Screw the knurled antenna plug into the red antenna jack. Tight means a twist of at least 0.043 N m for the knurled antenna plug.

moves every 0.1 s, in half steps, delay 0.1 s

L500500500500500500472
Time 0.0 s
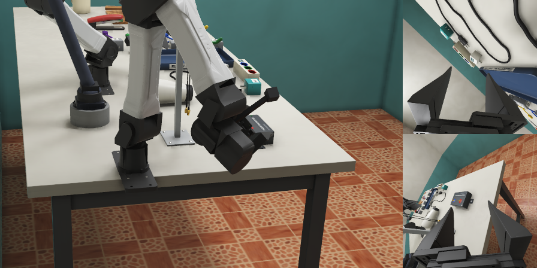C522 R536628586549538578564545438075 L486627750584554507458557571075

L503488488508504498500
L510470467522512495500
L508472431540530494500
L500488396554550491500
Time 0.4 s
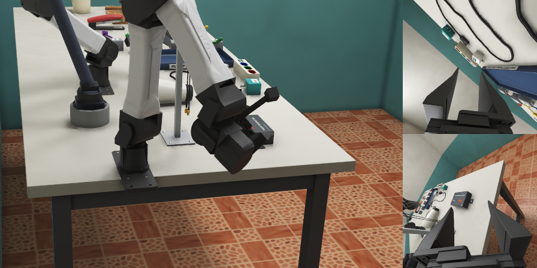C522 R536628586549538578564545438075 L487625746585552506462552577047

L491504382556564491500
L489518411540550494500
L491518454520528499500
L493514484
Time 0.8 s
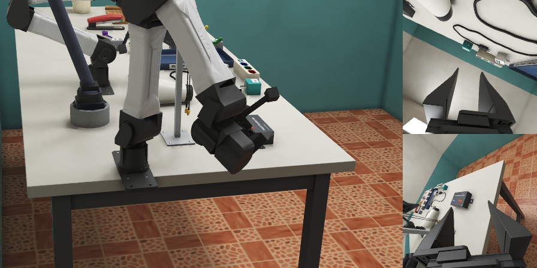C522 R536628586549538578564545438075 L486624729588547493492530595047

hold
hold
hold
L500510494502504504500
L513508475506516508500
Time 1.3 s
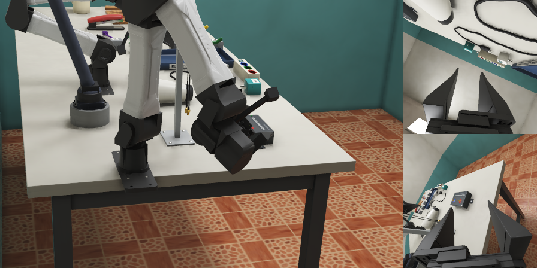C522 R536628586549538578564545438075 L486624728588546492494529596047

L534504438511536511500
L559500386519558515500
L571500323527578510500
L562514264534592506500
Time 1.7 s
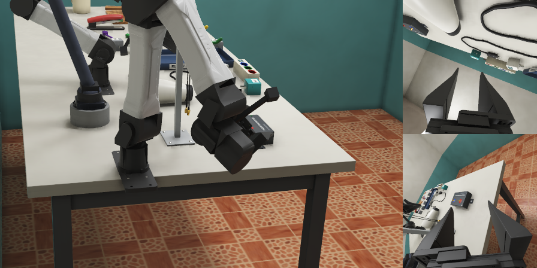C522 R536628586549538578564545438075 L490626719582553479509524597047

L524540228536596502500
L478560233534588500500
L449566281528570498500
L449546357518546499500
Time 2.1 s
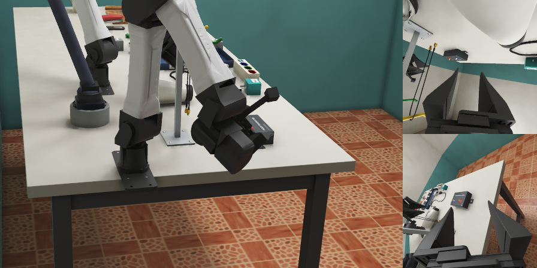C522 R536628586549538578564545438075 L497631678562562452557507582047

L470522428
L490506469504510498500
L501498486
hold
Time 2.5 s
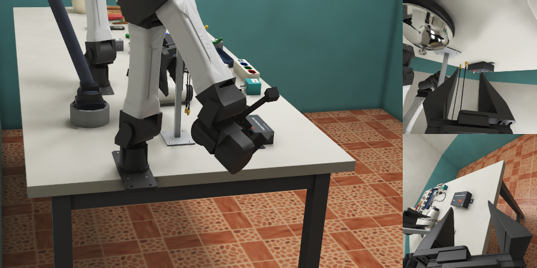C522 R536628586549538578564545438075 L489638661552566446572501570047

L505498488498502496480
L503510482498504498500
L504522474496506496500
L512532463496508494500
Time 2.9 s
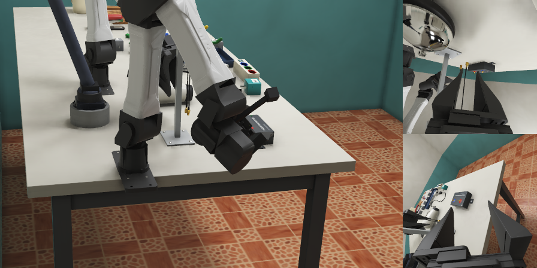C522 R536628586549538578564545438075 L489638660552566445572501569027

L519534455494510492500
L525528450492508493500
L527524454492506493500
L528522464
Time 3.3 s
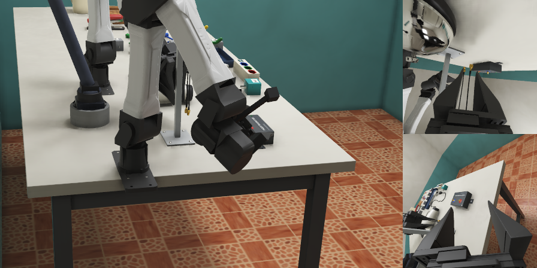C522 R536628586549538578564545438075 L493642653552561440575501567027

L526522474498502496500
L523514479
L519506483
hold
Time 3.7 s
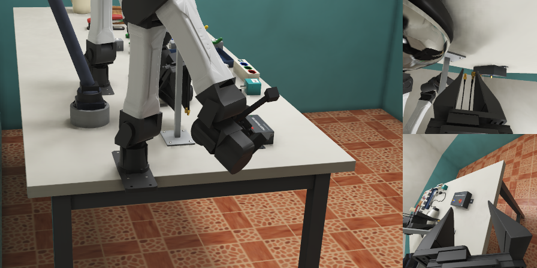C522 R536628586549538578564545438075 L496647649553560439575500566027

hold
L508496494498500498500
hold
hold
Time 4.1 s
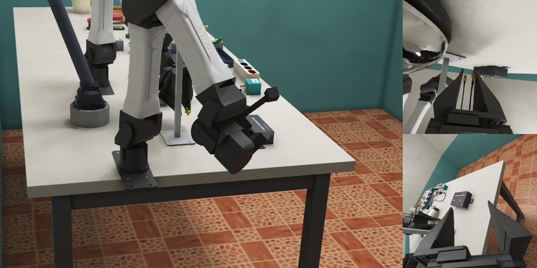C522 R536628586549538578564545438075 L497647648553559439575500566027

L510488499
L512482503498502498500
L512480503
L508482502
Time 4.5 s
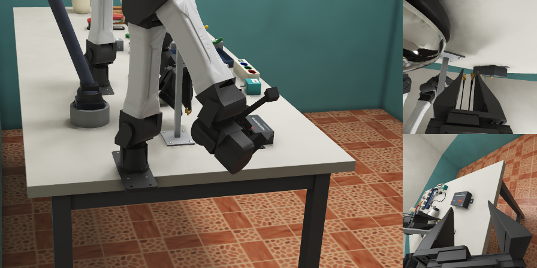C522 R536628586549538578564545438075 L498647649553559439575501566027

hold
hold
hold
hold
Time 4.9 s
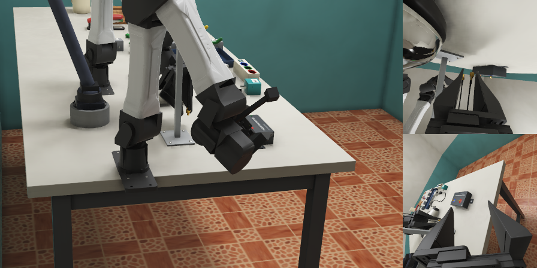C522 R536628586549538578564545438075 L498647649552560439576501566027

hold
hold
hold
L506482498498500496473
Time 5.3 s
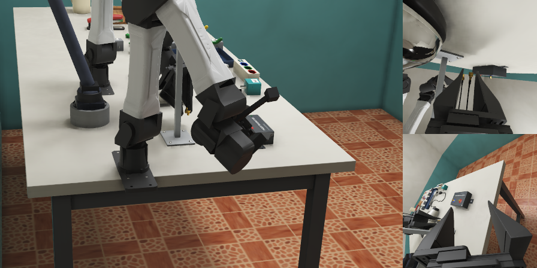C522 R536628586549538578564545438075 L498647649552560439576501566027

hold
hold
L506486498
hold
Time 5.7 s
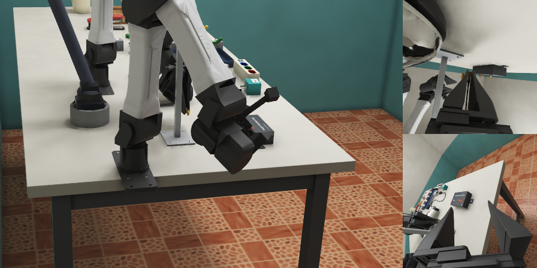C522 R536628586549538578564545438075 L498646649553559439576500566008

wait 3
L508486498
L520488495502502498500
L533490490502504500500
L559486478500510502500
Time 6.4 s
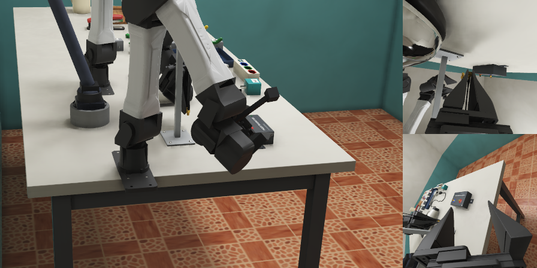C522 R536628586549538578564545438075 L499646649553559439576500565008

L578484469494518504500
L592484472487526511500
L599484484479530517500
L600482492477526517500
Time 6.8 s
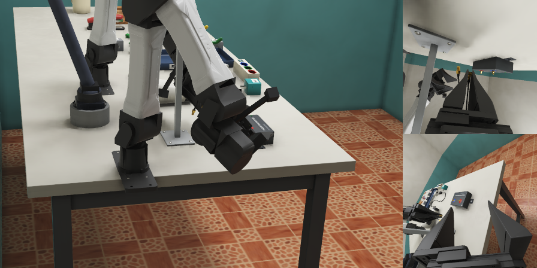C522 R536628586549538578564545438075 L510642645546558432581504558008

L599478488481522515500
L588482467494516506500
L579490443506510498500
L558504434513504491500
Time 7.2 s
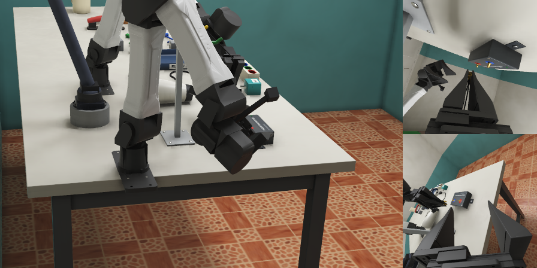C522 R536628586549538578564545438075 L526638641531552421588516545008

L540518435517500489500
L523526445515498489500
L515526455511498489500
L508520471
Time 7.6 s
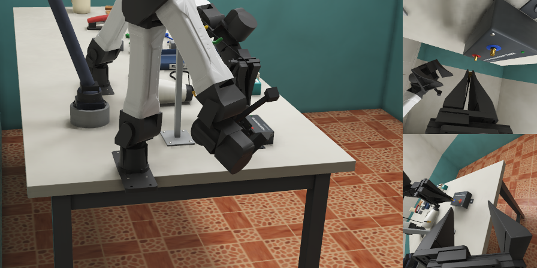C522 R536628586549538578564545438075 L534638630534555424589507545008

hold
hold
hold
hold
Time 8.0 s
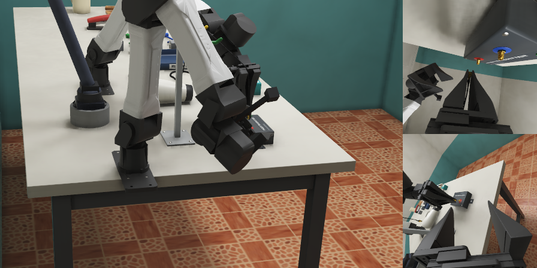C522 R536628586549538578564545438075 L535640627536556425589504545008

L504504496
hold
hold
hold
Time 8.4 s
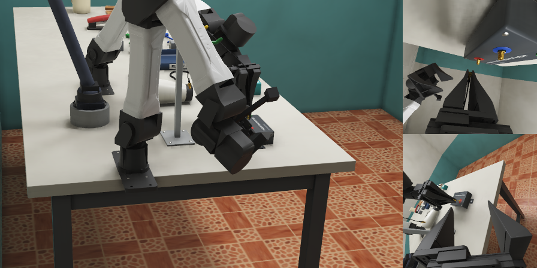C522 R536628586549538578564545438075 L535639627536556425589504545008

hold
hold
hold
hold
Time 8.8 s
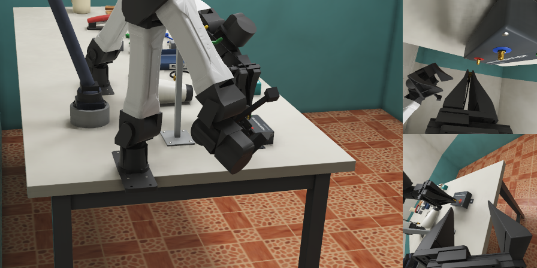C522 R536628586549538578564545438075 L535640627536556425589504545008

hold
hold
hold
hold
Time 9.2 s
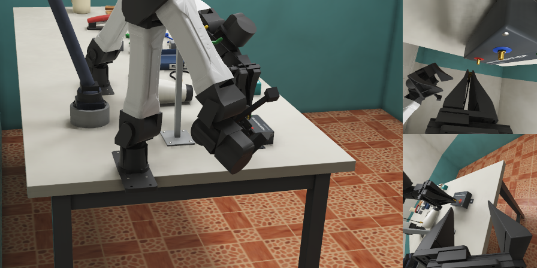C522 R536628586549538578564545438075 L535640627536556425589504545008

hold
hold
hold
hold
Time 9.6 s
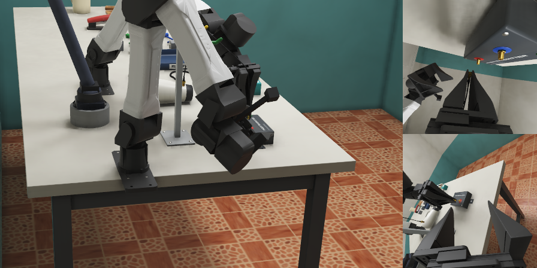C522 R536628586549538578564545438075 L535640627536556425589504545008

hold
hold
hold
hold
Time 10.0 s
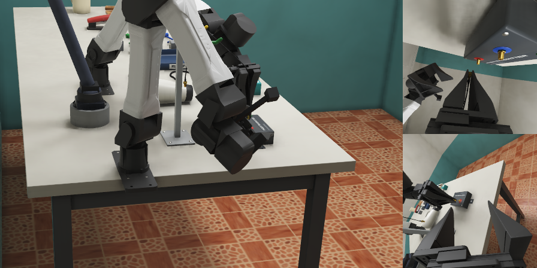C522 R536628586549538578564545438075 L535640627536556425589504545008

hold
hold
hold
hold
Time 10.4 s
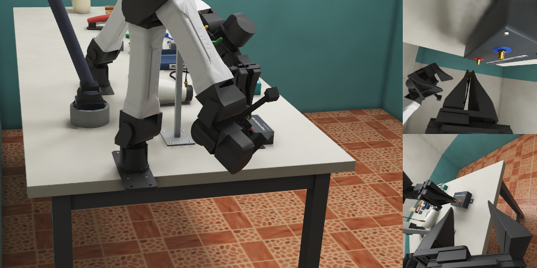C522 R536628586549538578564545438075 L535640627536556425589504545008

L509518509502500500500
L511530521502500502500
L509534523
L509534523502500504500
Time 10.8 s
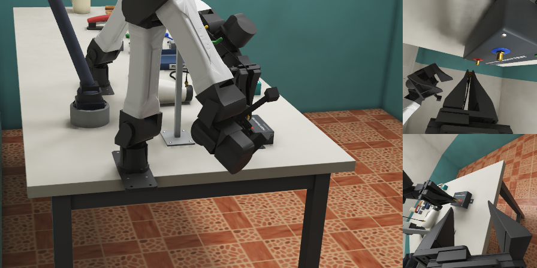C522 R536628586549538578564545438075 L536640628536556425589503545008

L509532517
L505530512
hold
L500524504
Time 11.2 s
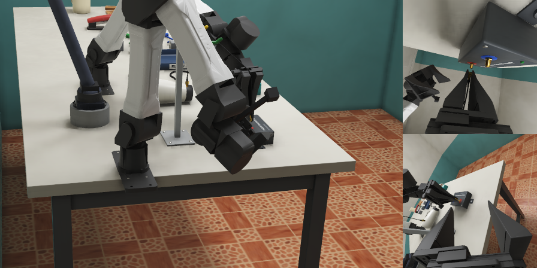C522 R536628586549538578564545438075 L537643631536556426589504546008

hold
hold
hold
L500526500
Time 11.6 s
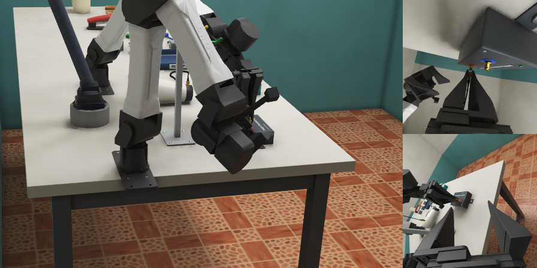C522 R536628586549538578564545438075 L537643631535557426589504546008

L498532498
L498534498
L498532502
hold
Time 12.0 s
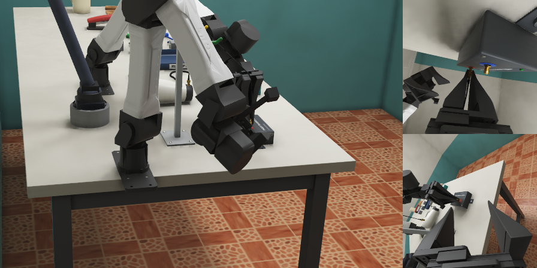C522 R536628586549538578564545438075 L537644630535556425589504545008

hold
hold
hold
hold
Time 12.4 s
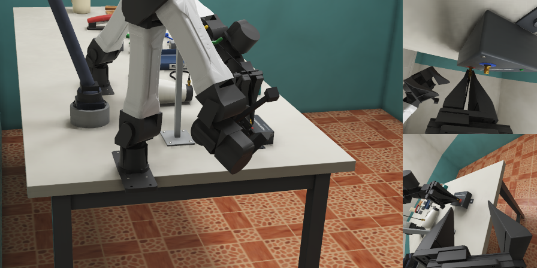C522 R536628586549538578564545438075 L537644630535556425589504545008

R505502510492484493460 L498516502502500502515
R509504519479468483460 L500504500500500500500
R516506527464446470460 L500502500
R518508533454430461479 L498500502
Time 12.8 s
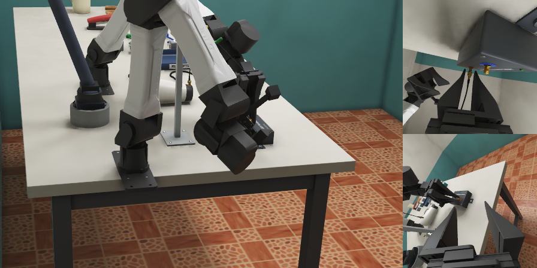C522 R536628587547539579567542439061 L537644630535556425589504545019

R518510533449420455500 L493494512
R514510529447416453500 L488484529
R510510525447414453500 L479468545
R507510524447414453500 L475450558
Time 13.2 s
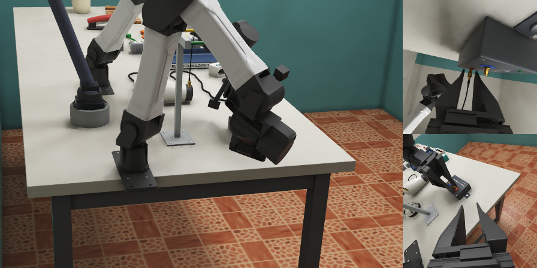C522 R540629592523555580595504469029 L537645632535557426589504545023

R505512522447412455500 L468436568
R505512522449410457500 L459432579
R503512522449408457500 L447436589500502500500
R505512522451408459500 L442446598
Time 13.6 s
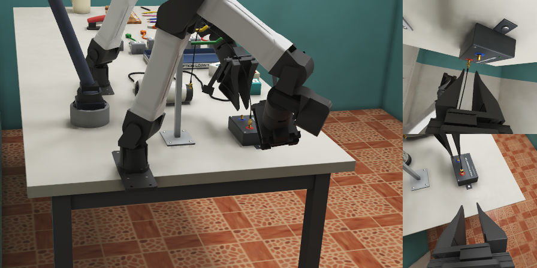C522 R542631596504575566594475522029 L532636642536556425589504546023

R509512523453408459500 L438458602
R516512525455406459500 L436470602
R518508529455404459500 L441482588
R520504533458402461500 L450490567498500500500
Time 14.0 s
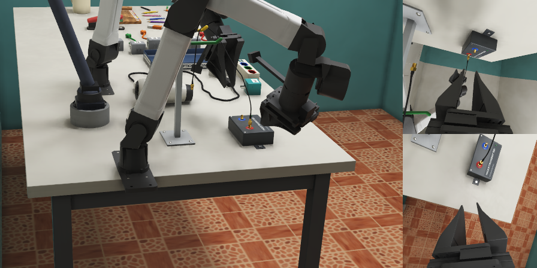C522 R544633601497591542560468573029 L523628659536556425589504545023

R520502539460402462500 L466496542
R519500545460402464500
R517500547464412470500
R513500549470424474500
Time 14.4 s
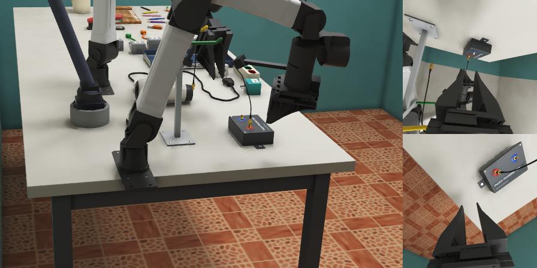C522 R546633606500598521511479597029 L518627667536556425589504546023

R507502546477440481500 L494498506500502500500
R498504538483456487500
R498504526
R499504514496486496500
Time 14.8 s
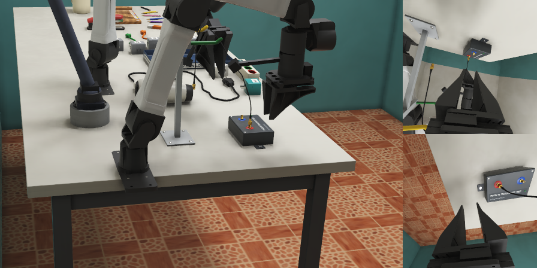C522 R547634614508600504465499594029 L518627667536556425589504545023

hold
hold
R498502498
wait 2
R505506512500498494500
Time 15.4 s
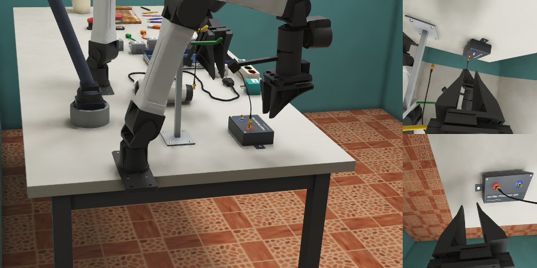C522 R547634616509599504460500592029 L518627667536556425589504545023

R512512527501498490500
R517520551503496486500
R516528567505496484500
R503528576507494482500
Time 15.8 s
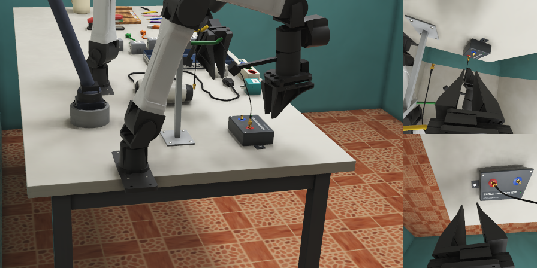C522 R549635622515599506459501591029 L518627667536556425589504545023

R484530571507496484500
R467530554505496488500
R458526535 L494498502
R459518517504500494500
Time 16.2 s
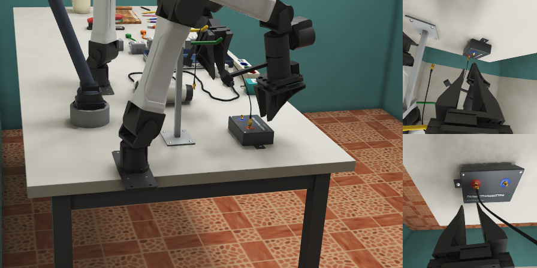C522 R546641633522597509457502590029 L518627667535556425589504545023

R464514504 L494498504
R470510496 L494498504
R478508493
R486504495
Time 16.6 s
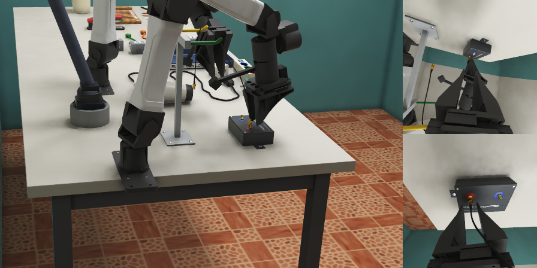C522 R540644634524597510457501590029 L518627667536556425589504545023

R492500496502500496497
hold
hold
R500498502500500498500
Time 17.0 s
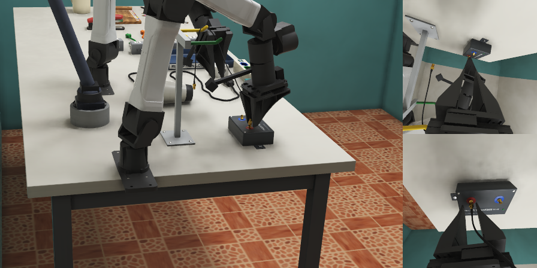C522 R539645633524596511457501590026 L518627667535556425589504545023

hold
hold
hold
hold
hold
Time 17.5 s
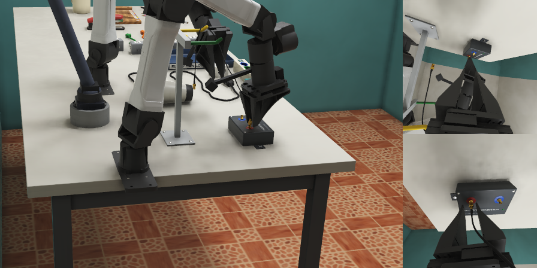C522 R539645633524596511457501590026 L518627667535556425589504545023

hold
R496498500
R494500500
R492500500500502498500
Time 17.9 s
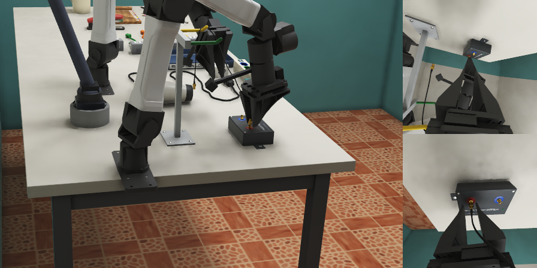C522 R539645633524596511457501590026 L518627667535556425589504545023

hold
hold
hold
hold
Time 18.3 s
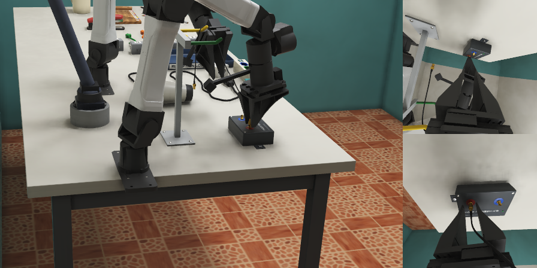C522 R538645633524597510457501590026 L518627667535556425589504545023

hold
hold
R502498498500526500490
R502502496502556502490
R502502496502588504492
